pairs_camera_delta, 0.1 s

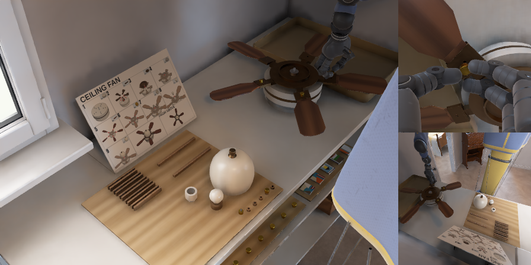R 520 -240 1829, 6 60 80, -89 40 -23, 4, tips 0 -16 159, 15 14 162, -15 7 158. Base. Camera 1996, -3 -75 -66

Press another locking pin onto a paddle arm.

position x=+0 y=+2 z=+2 rotation rx=+0.3 ry=-0.1 rz=-0.1 grip=-4 thumb thumb_x=+0 thumb_y=+4 thumb_z=-2 index index_x=+0 index_y=-7 index_z=-3 middle middle_x=+0 middle_y=+0 middle_z=+0
